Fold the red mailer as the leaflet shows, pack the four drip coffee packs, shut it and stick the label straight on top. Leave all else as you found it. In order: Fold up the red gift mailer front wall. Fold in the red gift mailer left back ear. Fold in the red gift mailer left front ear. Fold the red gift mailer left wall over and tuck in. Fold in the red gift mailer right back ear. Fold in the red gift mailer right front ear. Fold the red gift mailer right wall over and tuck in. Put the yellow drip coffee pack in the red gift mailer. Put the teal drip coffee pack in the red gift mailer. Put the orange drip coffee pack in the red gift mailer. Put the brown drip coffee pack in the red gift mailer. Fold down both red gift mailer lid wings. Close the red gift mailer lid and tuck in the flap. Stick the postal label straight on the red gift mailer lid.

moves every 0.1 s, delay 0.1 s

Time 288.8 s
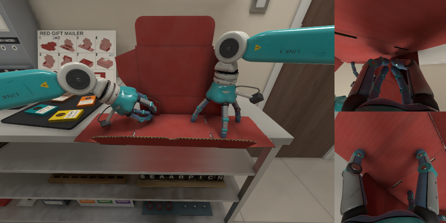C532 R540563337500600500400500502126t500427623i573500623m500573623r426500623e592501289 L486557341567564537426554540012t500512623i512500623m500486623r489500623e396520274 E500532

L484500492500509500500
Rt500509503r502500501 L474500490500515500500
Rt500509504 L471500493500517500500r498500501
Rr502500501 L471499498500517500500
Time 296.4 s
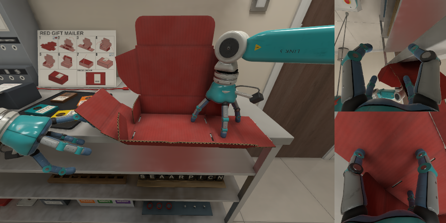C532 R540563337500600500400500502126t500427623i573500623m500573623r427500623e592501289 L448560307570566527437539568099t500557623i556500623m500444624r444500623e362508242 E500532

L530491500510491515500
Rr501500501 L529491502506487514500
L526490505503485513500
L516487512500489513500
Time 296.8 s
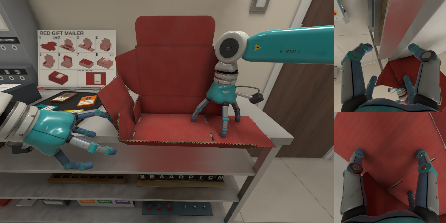C531 R540563337500600500400500502126t500427623i573500623m500573623r427500623e592501289 L460557307551574544424515563099t500557623i556500623m500444624r444500623e372521246 E500532

Rm500492504 L507485519499494513500r497500499
L503485522499497514500r496500499
L504486520500499515500
Rm500493503 L507488515502501517500
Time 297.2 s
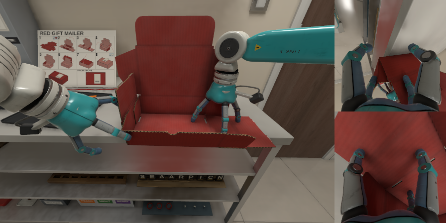C531 R540563337500600500400500502126t500427623i573500623m500572624r427500623e592501289 L464551313531581550416499554100t500557623i556500623m500443623r445500623e384524259 E500532

L510489509503503518500r496500500
Rr501500500 L515491506501506518500e527485533
Rm500493502 L519494505498508517500r491500500e528478535
Rr501500500 L522499506492508515500m500501500r489500499e528472535
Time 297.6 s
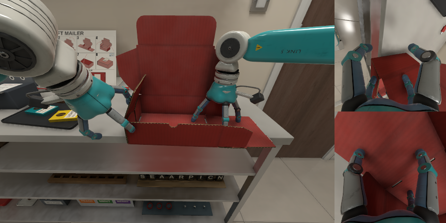C531 R540563338499600500400499502126t500427623i573500623m500572624r427500623e593501289 L467546317511585552421476556101t500557623i556500623m500442623r450500623e394519273 E500532

R501512498 L520504507487506512500r490500499e527476529
L511505505490503507500r494500499e518489515
Le506498504
Rt500507503 Lm500502500
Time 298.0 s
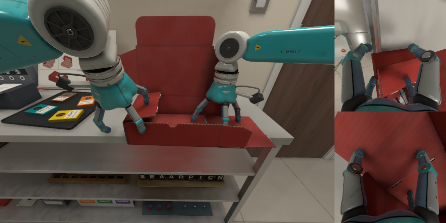C532 R540563337500600500400500502126t500427623i573500623m500572623r428500623e592501289 L474546319501591541431471566101t500557623i556500623m500442623r439500623e403510284 E500532

L500502501r501500500
L500502502497500501500t500496500i497500500m500501500r504500500
L501504503489500501500t500489500i489500500r513500501
L502506504479500501500r514500501
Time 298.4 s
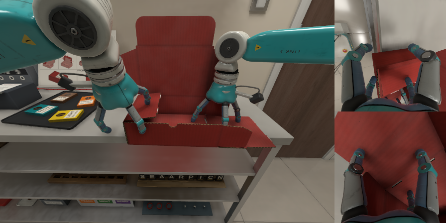C531 R540563337500600500400500502126t500427623i573500623m500572623r428500623e592501289 L474546319501592540431472567100t500556623i556500623m500443623r438500622e404509285 E500532

Rm500494502 L502504504472500501500i489500500r515500501e515487512
Rr499500500 L502499504467499501500t500496500i489500500r514500501e518478516
L501495505464499501500i488500500r513500501e521469519
L500494506465500501500t500497500i488500500r513500501e526466519
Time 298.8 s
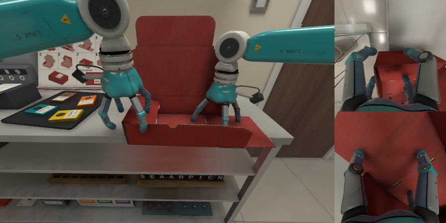C532 R540563337500600500400500502126t500427623i573500623m500572623r428500623e592501289 L475548319500600502431499573090t500546623i544500623m500442623r448500623e410504289 E500532

Rr501500500 L500497514478500501500t500496500i488500500r512500500e525473514
L500501521t500493500i487500500r511500500e519485507
Rt500506502 L498509523507499500500t500489500i487500500r512500500
Ri496500502 L498516521517499500500t500488500i487500500r512500500
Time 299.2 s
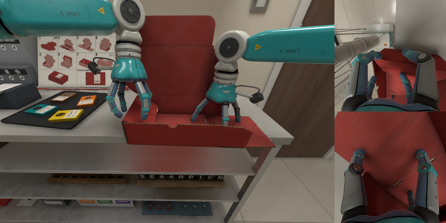C531 R540562337500600500400500502126t500427623i573500623m500573623r427500623e592501289 L476546324500595469432522569085t500541623i530500624m500443623r460500623e420492296 E500532

L497523515522499501500t500487499i495500499r512500500
Rr501500501 L497526509521500501500t500487499i501500499r512500500
L497523504512500500500t500487500r501500500
L497517501504500500500t500488500r498500500
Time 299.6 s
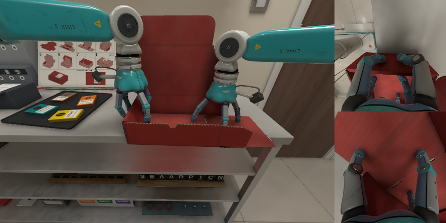C532 R540562337500600500400500502126t500427623i573500623m500573623r427500623e592501289 L476554331500600496431503573070t500527623i522500623m500443623r472500623e415494294 E500532

L496511500t500489500
Ri495500501 Lt500493495i483500493m500519500r520500493
L497504501t500485488i469500483m500537495r537500482
L497503501500499501500t500478482i462500474m500548488r547500471
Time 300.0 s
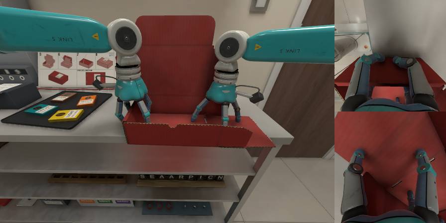C531 R540562337500600500400500502126t500427623i573500623m500573623r427500623e592501289 L475558331501600500432501573058t500517624i523500623m500446623r468500624e414496293 E500532

Rr501500500 L496503500i469500478m500536489
L497502500t500480486i470500478m500520493r544500473
L501498500t500484491i474500482m500510496r529500483
Li473500481r532500479
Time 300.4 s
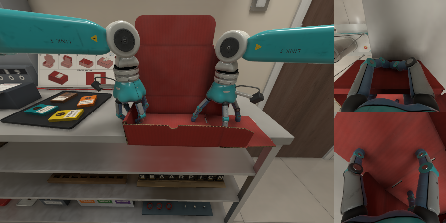C532 R540562337500600500400500501126t500427623i573500623m500573623r428500623e593501289 L474559331501600500432501573011t500508616i509500617m500483617r485500618e414496293 E500532

L500497501t500483490
Lt500483488i473500478m500510495r533500476
L500497501
Ri496500502
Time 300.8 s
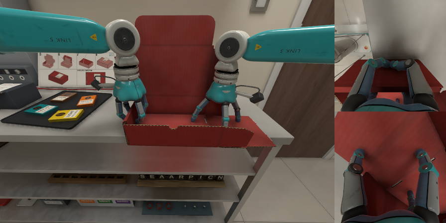C532 R540562337500600500400500501126t500427623i573500623m500573623r428500623e592501289 L474558331500600500432500573011t500508619i508500619m500483618r485500621e413496293 E500532

Rr499500500 L499496501
L499496501
hold
Ri495500502
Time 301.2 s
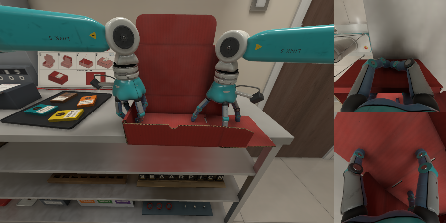C532 R540562337500600500400500501126t500427623i573500623m500573623r427500623e592501289 L474557331501600500432500573011t500508619i508500619m500483618r484500621e413496293 E500532

Rr501500500 L499501501
L499505501t500483487i473500477r533500474
L499507501
Rr501500500 L499508501
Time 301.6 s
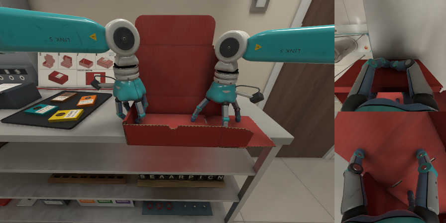C532 R540563337500600500400500501126t500427623i573500623m500573623r427500623e592501289 L474558331501600500432500573011t500508619i509500619m500483618r484500621e413496293 E500532

hold
hold
Rr501500501 L498509501t500486490i476500481m500509496r530500479
L498510501t500497497i490500493m500503500r517500491
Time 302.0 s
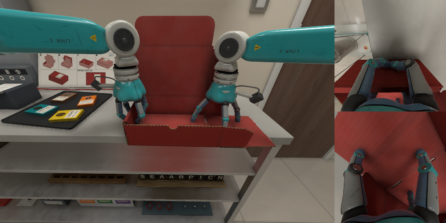C531 R540563338500600500400500501126t500427623i573500623m500573623r428500623e592501290 L474558332501600500432500574011t500508619i509500619m500483618r484500621e413496293 E500532

Rm500493503 L498511501t500512503i509500502m500495504r498500500
Lt500517504i516500504m500493504r491500502
L498511500t500518505i518500505m500492505r489500503
L499504500t500511503m500495503r490500503
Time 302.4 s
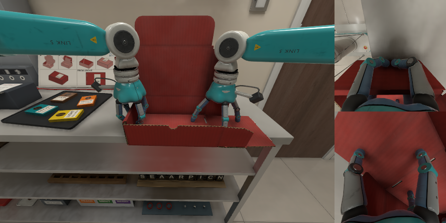C531 R539562338500600500400500501126t500427623i573500623m500573623r427500623e592501289 L474560332501600500432500573023t500516620i514500620m500480621r482500621e413497293 E500532

L501489500t500503501i505500502m500498501r493500502
L501475500r498500500
L501470500i499500500r501500500
Ri496500503 L501470500t500499500
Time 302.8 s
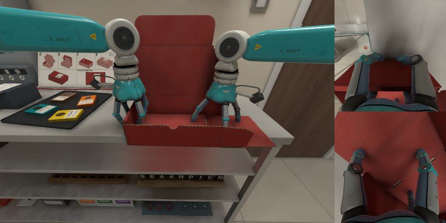C532 R540562337500600500400500501126t500427623i573500623m500573623r428500623e592501289 L474556331500600500431500572037t500526623i526500624m500475623r472500624e413495293 E500532

L501470500r502500500
L499472501
Ri495500502 L494483500
Ri495500501r500500499 L490497501
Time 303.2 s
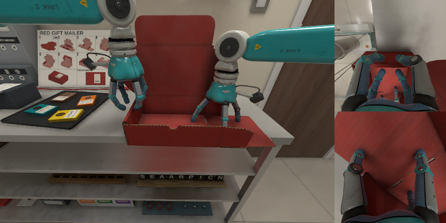C532 R540562337500600500400500501126t500427623i573500624m500573623r428500623e592501289 L474543331500600500431500572036t500525623i525500623m500475623r474500624e412489295 E500532

Rr500500499 L492506501
L498510500
Ri495500501m500494502r499500500 L500512500
L499516500
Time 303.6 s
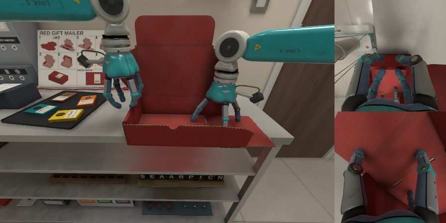C531 R540563337500600500400500501126t500427623i573500623m500573623r428500623e592501289 L471543332501600500431500572036t500525623i525500623m500476623r475500623e409489294 E500532

Ri495500501r500500501
L498512499
L498502499
Rr502500501 L498492499m500498503
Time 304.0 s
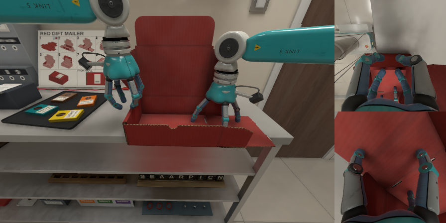C531 R540563338500600500400500501126t500427623i573500623m500573623r426500623e592501290 L471544332502600501431500573035t500525623i525500623m500476621r476500622e409489294 E500532

Ri495500502 L499491500m500498502
L501494501
Lm500501499
hold
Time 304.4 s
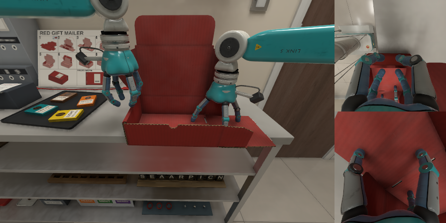C532 R540562337500600500400500501126t500427623i573500623m500573623r427500623e592501289 L471542331500600500431500572037t500525623i525500623m500474624r475500624e409488294 E500532

R502510498t500508501i492500501m500492501 L503499500t500504500i503500500m500497499r497500500
R504503498t500513501i486500501m500487500 L519498499t500512500i512500500m500488500r489500500
R508494499t500513500 L536498498500499500500i511500500
R514489499500501500500t500512500i487500500m500487500 L544501498
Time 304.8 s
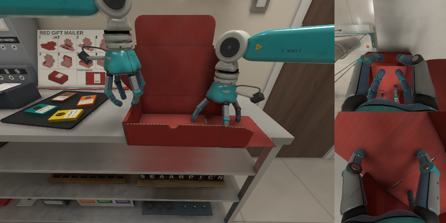C532 R540562337500600500400500501126t500430623i569500623m500570623r427500623e593500289 L474541331500600500431500572043t500529623i528500623m500472623r472500624e412488295 E500532

R517487498t500507500i489500500m500488500 L542506498
R519490498501499501500t500506500i489500500m500488500r500500499 L533518498
R521493499502498502500i488500500m500487500 L523531499
R518494499503496504500t500504500i488500500m500488500r499500500 L512540499
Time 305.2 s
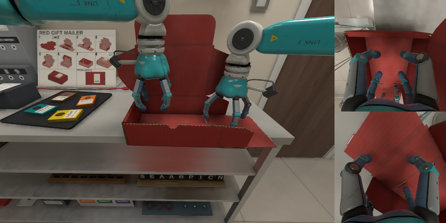C532 R547558336500600500400500501097t500443623i553500623m500554623r428500624e599498287 L492545330500600499430500572060t500537623i536500623m500464623r464500624e428489296 E500532

R514495500504494506500t500505500i488500500m500488500r499500500 L504540499
R511496500504493506500t500506500i488500500m500488500 L500528499
R509496501504493506500t500507500i488500500m500488500 L499515499
R507497500504493507500t500507500i488500500m500488500 L500508499
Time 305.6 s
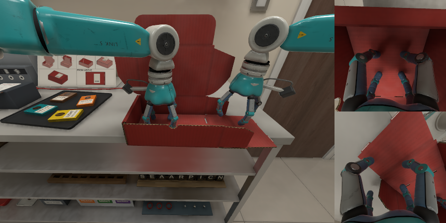C532 R553556337492600505401492493078t500449623i540500623m500540623r427500623e608498282 L495561330500600499430500572060t500537623i536500623m500463623r464500624e433497294 E500532

R507497501505493507500t500506500i488500500m500488500 L500510499r499500500
R507497502505493507500t500506500i487500500m500488500 L500511499500500501500
R507498503504493507500t500507500i487500500m500488500 Lr498500500
R506498502504493507500t500511500i487500500m500488500
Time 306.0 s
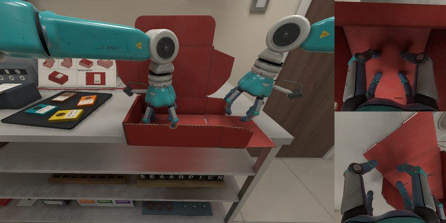C531 R556555338481598511403483481057t500456623i527500624m500527623r427500623e614498278 L495562331500600500430500572060t500537623i537500623m500463622r464500623e434497294 E500532

R506498502504493506500t500512500i494500500m500489500 Li500500501r498500501
R507498503504493506500t500513500i493500500m500494500
R506498504504493507500t500513500m500495500 Lr497500501
R506499504504493507500t500513500
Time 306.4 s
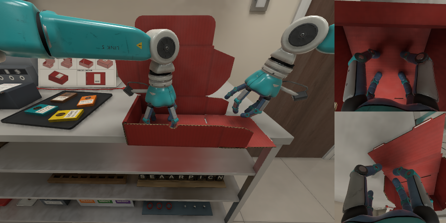C532 R559554339470594514408476470032t500469624i516500624m500515624r427500623e619499274 L495562331500600500430500572060t500537623i537500623m500463622r464500622e434497294 E500532

R506499505504493507500t500513500i498500499
R505499506503493507500t500507497i490500495m500489495r513500504 Lm500500502r497500502
R504499507503492508500t500518489i473500481m500473481r540500503
R504500507502492508500t500503500i501500500m500501500r506500499 Lr496500502
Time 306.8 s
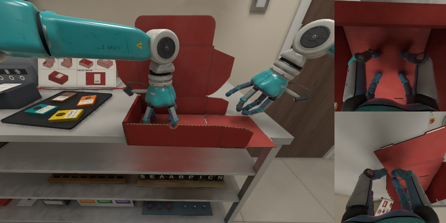C531 R561554340459590516415468458014t500484623i511500623m500511623r429500624e621501271 L495562331500600500430500572060t500537623i537500623m500463622r464500622e434497294 E500532

R504501508502493507500t500499503r502500497
R503501509502493507500t500496505i507500503m500508503r495500496 Li500500502
R503501510502493508500i504500502m500504502r504500498
R503501510502493508500r508500499 Lm500499502r495500502
